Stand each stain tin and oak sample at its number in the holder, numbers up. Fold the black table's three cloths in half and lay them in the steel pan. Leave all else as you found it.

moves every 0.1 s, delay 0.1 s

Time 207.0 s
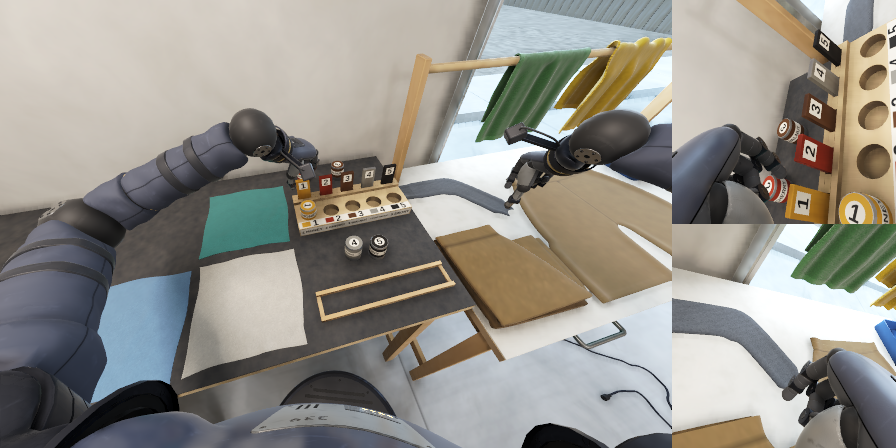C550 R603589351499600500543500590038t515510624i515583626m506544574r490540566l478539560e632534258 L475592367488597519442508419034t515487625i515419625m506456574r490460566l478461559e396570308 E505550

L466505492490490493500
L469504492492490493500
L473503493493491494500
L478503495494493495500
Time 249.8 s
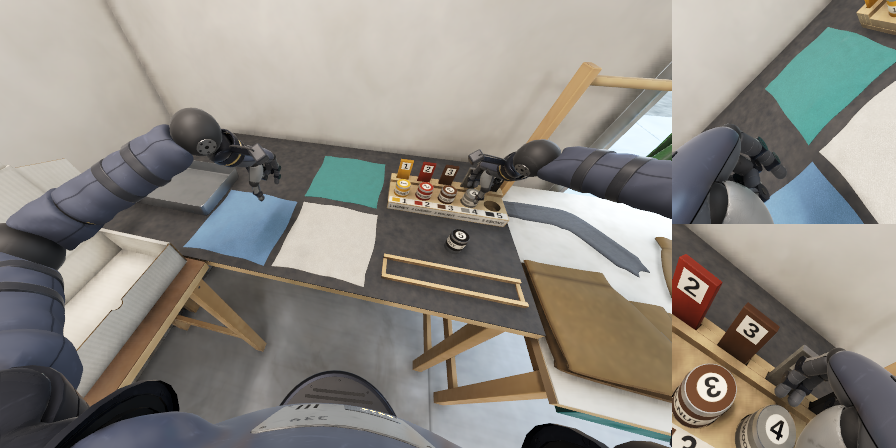C550 R604610379501600505523495597056t515511624i524581625m506582625r490540566l479540559e623540278 L457594362500600500460500408034t515487625i515419625m506456574r490460566l478461559e383569296 E505550

R489485480t500499500i500502500m500502500
R484492473m500501500
R482498469t500498500i500502500m500502500
R481501467
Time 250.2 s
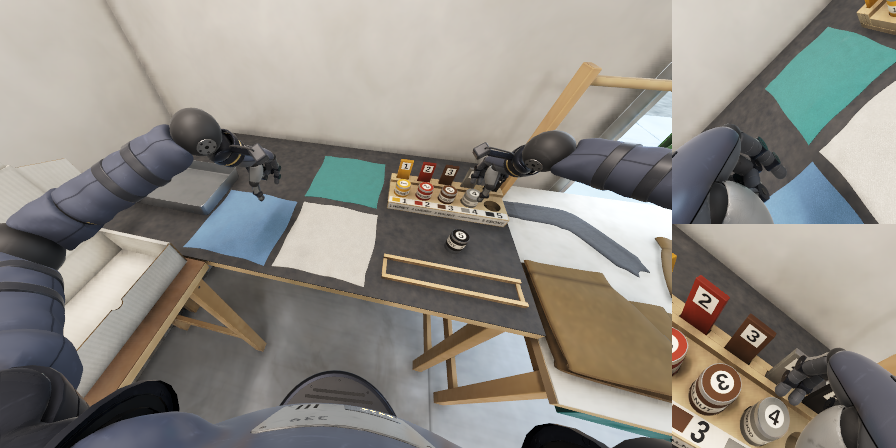C550 R599605369501600505523495597058t515511624i524583625m506583625r490540566l478539560e627539271 L457594362500600500460500408034t515487625i515419625m506456574r490460566l478461559e383569296 E505550

R480501467t500498500i500502500m500502500
R480500468
R481500468t500498500i500502500m500502500e506499486
R481501467m500501500
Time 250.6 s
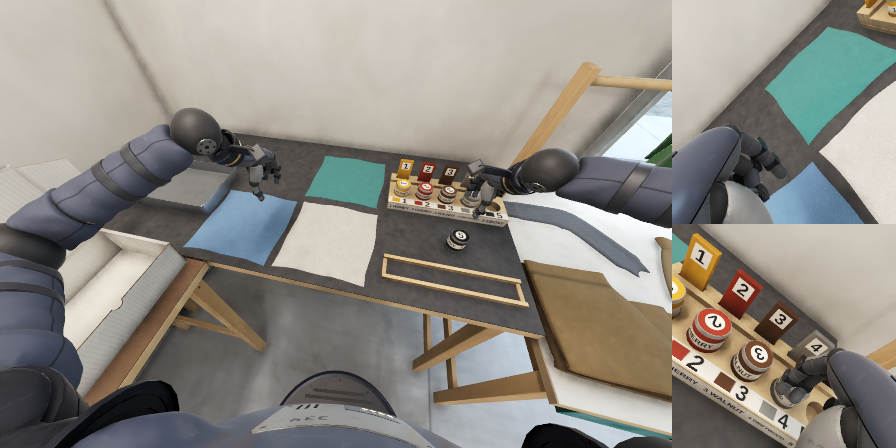C550 R590605355501600505523495597062t515509624i524585625m506585625r490540566l478539560e631539264 L457594362500600500460500408034t515487625i515419625m506456574r490460566l478461559e383569296 E505550

R482502469m500501500
R485510475
R489518482
R494525491
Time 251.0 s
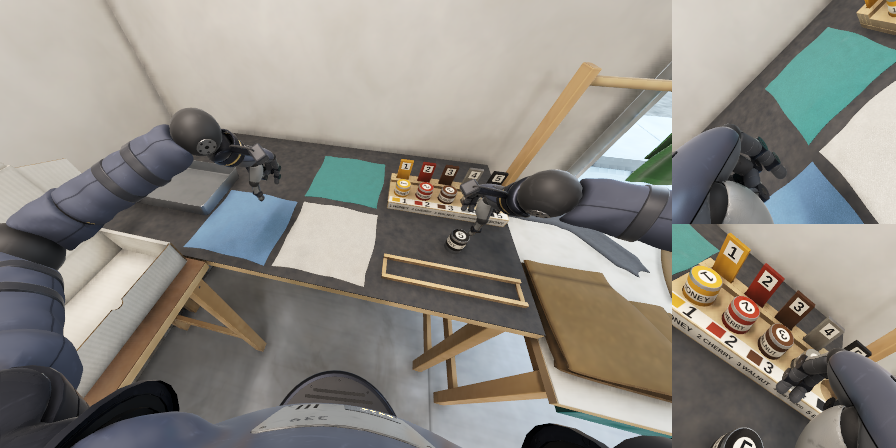C550 R583608343501600505523495597064t515508624i524586625m506586625r490540566l478539560e633542261 L457594362500600500460500408034t515487625i515419625m506456574r490460566l478461559e383569297 E505550

R498527497
R500524500
R500518500
R500510500
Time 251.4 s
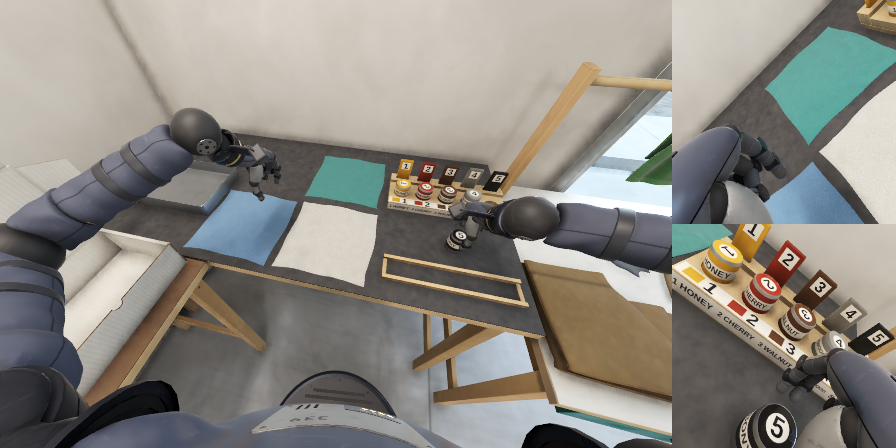C550 R582618341501600505523495597064t515508624i524586625m506586625r490540566l478539560e632545263 L457594362500600500460500408034t515487625i515419625m506456574r490460566l478461559e383569296 E505550

hold
hold
hold
Rt500506500i500494500m500495500
hold
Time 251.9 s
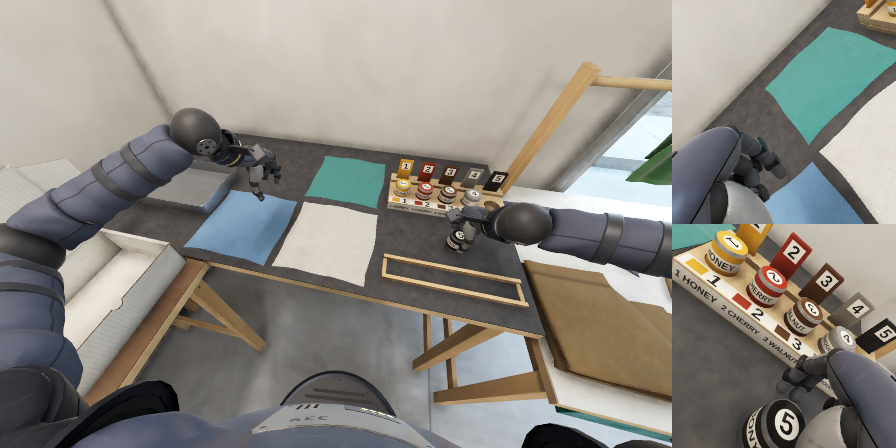C550 R582620342501600505523495597062t515508624i524585625m506585625r490540566l478539560e632545263 L457594362500600500460500408034t515487625i515419625m506456574r490460566l478461559e383569296 E505550

Rt500506500m500495500
Rt500505500i500495500m500495500
Ri500495500m500495500
Rt500504500i500495500m500495500
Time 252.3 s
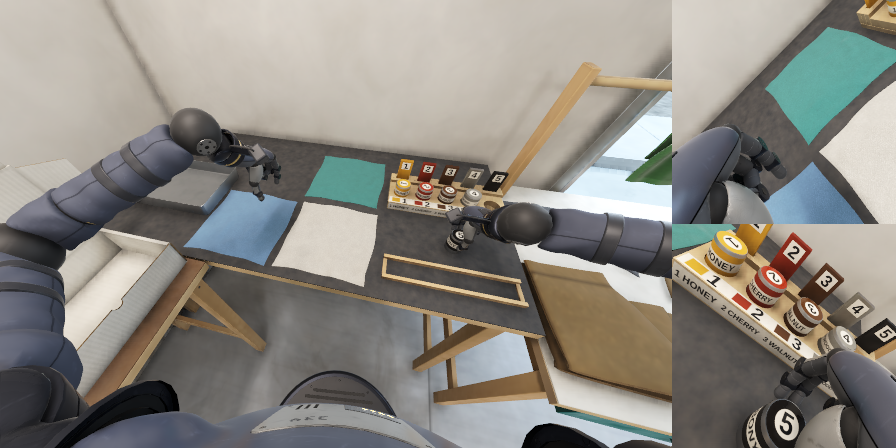C550 R582620342501600505523495597048t515515624i524578625m506578625r490540566l478539560e632545263 L457594362500600500460500408034t515487625i515419625m506456574r490460566l478461559e383569296 E505550

Rt500504500i500495500m500495500
Rt500504500i500495500m500495500
Rt500499500i500495500m500495500
Rt501503500i499499500m500498500
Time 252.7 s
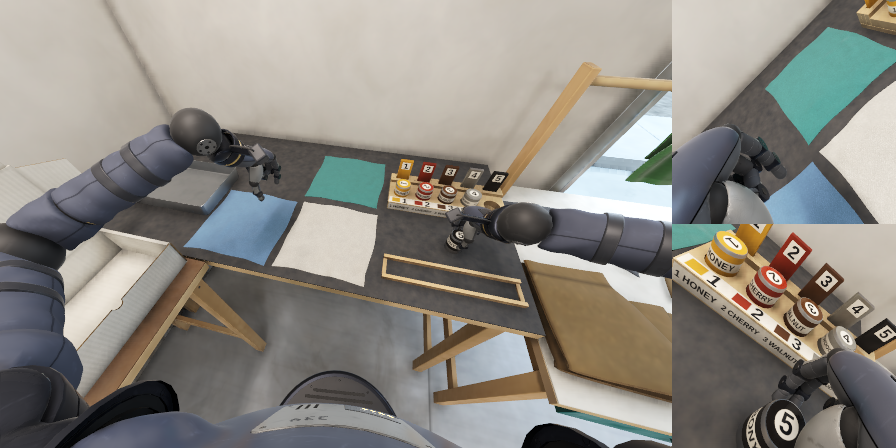C550 R582620342501600505523495597042t515517624i524573625m506574626r490540566l478539560e632545263 L457594362500600500460500408034t515487625i515419625m506456574r490460566l478461559e383569296 E505550

Rt501512498i499496499m500496498r500500498l501501498
Rt502521496i499493498m500493497r500500497
Rt501521496i499491498m500492497l501501497
Rt501521496i499490498m500490498r500500497
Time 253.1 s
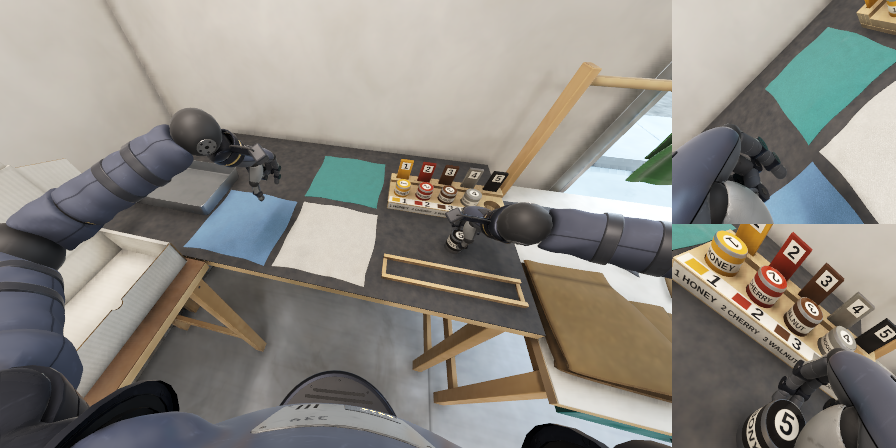C550 R582620341501600505523495597039t515519624i524573625m506574625r490540564l479540558e632545263 L457594362500600500460500408034t515487625i515419625m506456574r490460566l478461559e383569296 E505550

Rt501520496r500500497l500500498
Rr500500497l500500498
Rm500490497r500500497l500500498
R500496500
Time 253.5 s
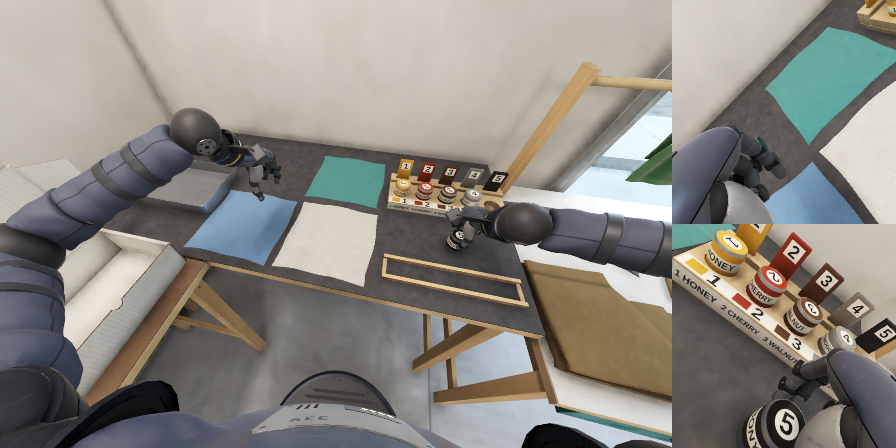C550 R582620342501600505523495597039t515519624i524573625m506574625r490540560l479540555e632545263 L457594362500600500460500408034t515487625i515419625m506456574r490460566l478461559e383569296 E505550

R500490500r500501497l500501498
R500481500e502491494
R500474499e501489494
R500469499r500501498l500501498e502490492
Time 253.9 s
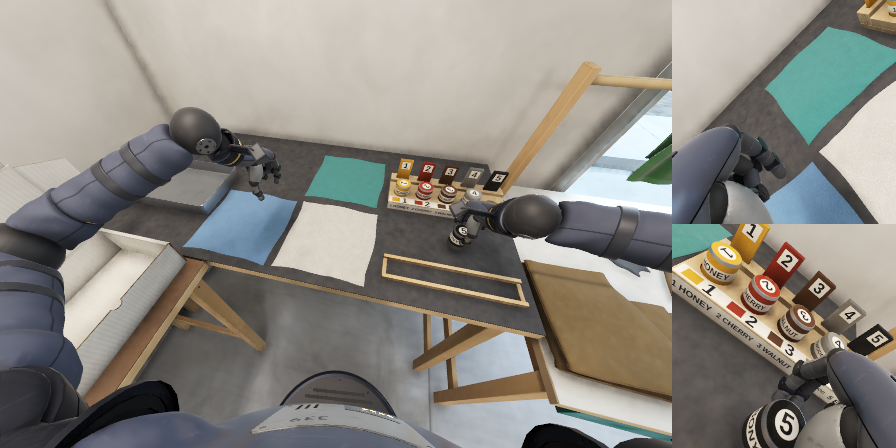C550 R582612341501600505523495597039t515519624i524572625m506574625r490541558l478541553e632542261 L457594362500600500460500408034t515487625i515419625m506456574r490460566l478461559e383569296 E505550

R501466501501499500500e501489492
R505470504e500492494
R510476509500500500500r499501499
R517485515
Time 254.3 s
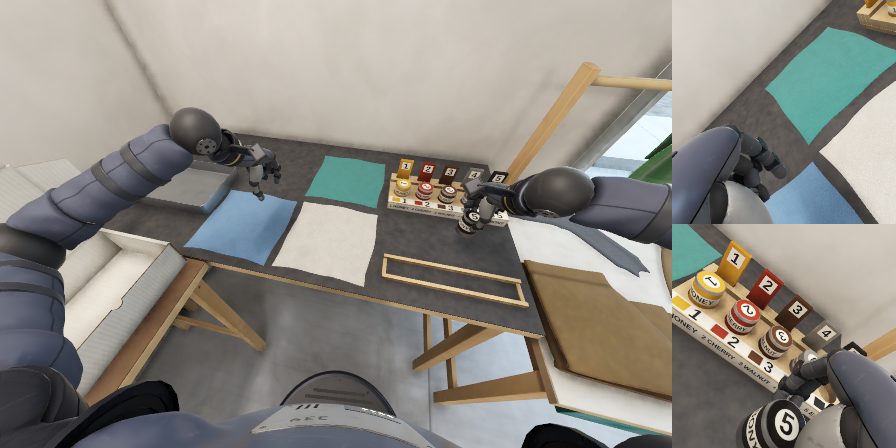C550 R584600343501600505523494597039t515519624i524572625m506574625r490542556l478542551e633539258 L457594362500600500460500408034t515487625i515419625m506456574r490460566l478461559e383569296 E505550

R523493520
R527498523
R528500524
R528500524
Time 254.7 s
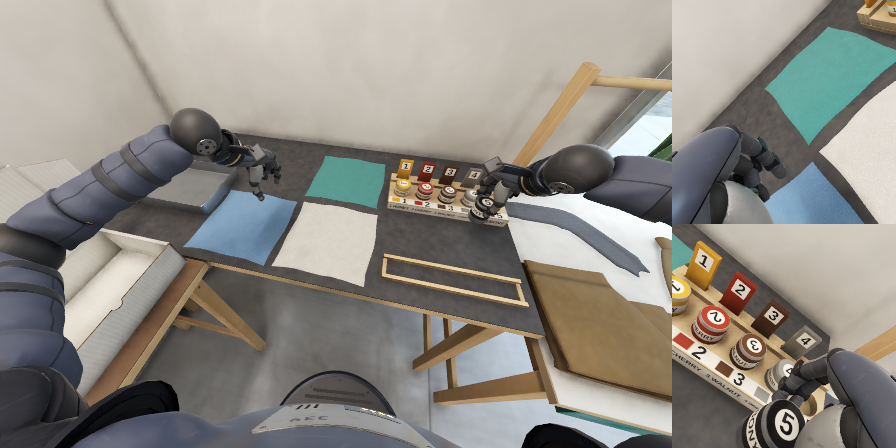C550 R595598353501600505523495597039t515519624i524572625m506574625r490542556l478542551e633539259 L457594362500600500460500408034t515487625i515419625m506456574r490460566l478461559e383569296 E505550

R528499523
R528499523
R528500524
R528500524
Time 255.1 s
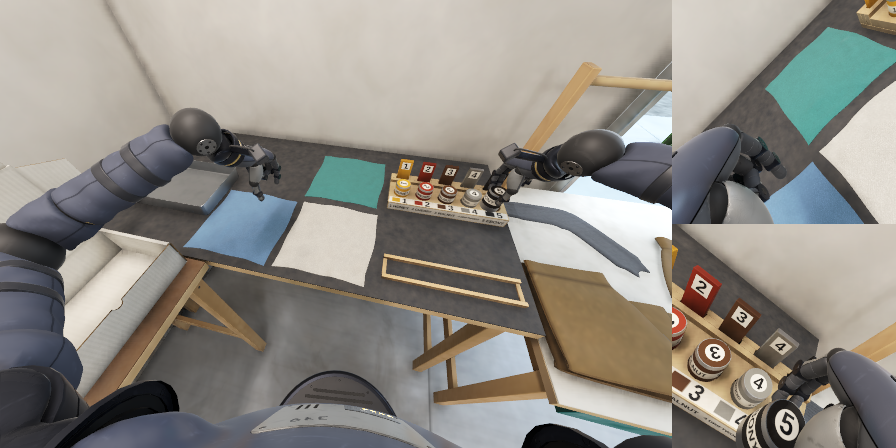C550 R608598363501600505523495597039t515519624i524572625m506574625r490542556l478542551e631539263 L457594362500600500460500408034t515487625i515419625m506456574r490460566l478461559e383569296 E505550

R528499524e494498513
R526502521e493497515
R522507518e494501513
R516514513
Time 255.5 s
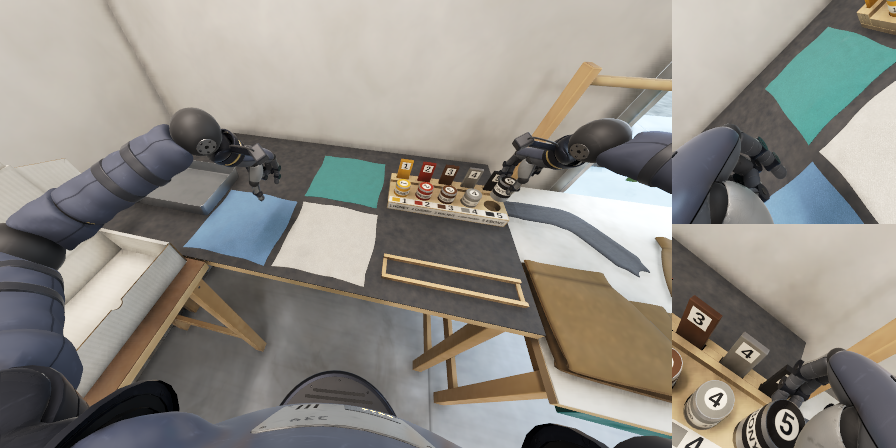C550 R619600373501600505523495597039t515519624i524572625m506574625r490542556l478542551e629539269 L457594362500600500460500408034t515487625i515419625m506456574r490460566l478461559e383569296 E505550

R509520507
R504521503
R501518501
R500512500
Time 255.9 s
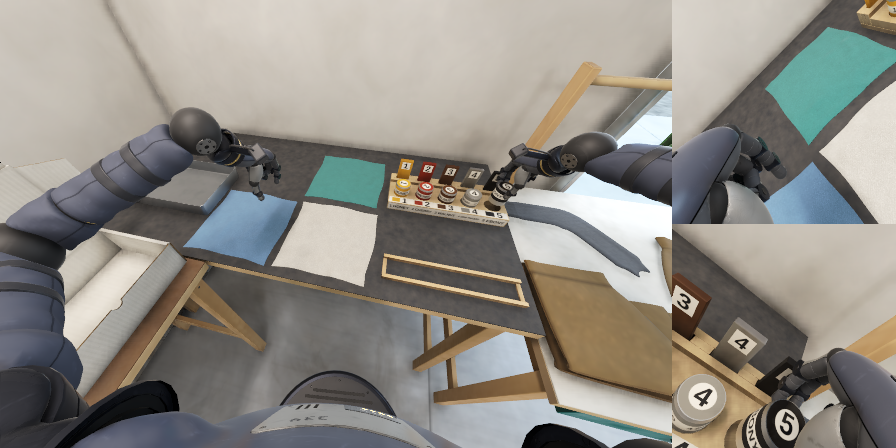C550 R622609375501600505523495597039t515519624i524572625m506574625r490542556l478542551e628542271 L457594362500600500460500408034t515487625i515419625m506456574r490460566l478461559e383569296 E505550

R499505500
hold
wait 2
R500500499
R500501499
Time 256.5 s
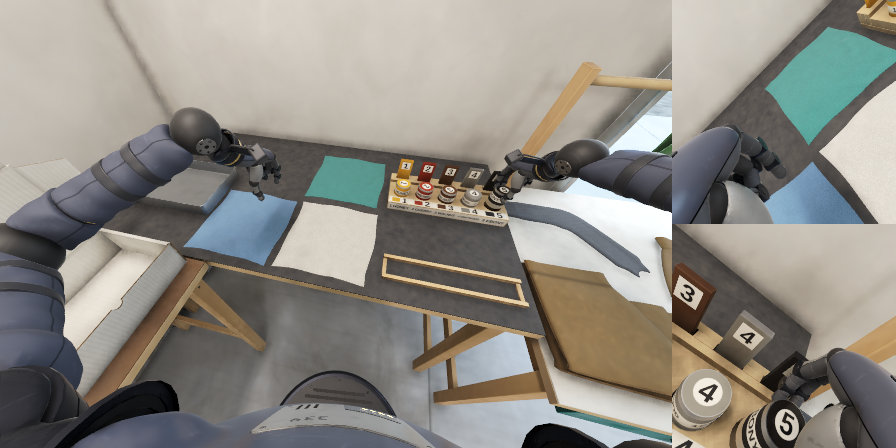C550 R622610375501600505523495597039t515519624i524572625m506574625r490542556l478542551e628542272 L457594362500600500460500408034t515487625i515419625m506456574r490460566l478461559e383569296 E505550

R500502500499500499500
R500502500
R500502500499500500500
R500501499
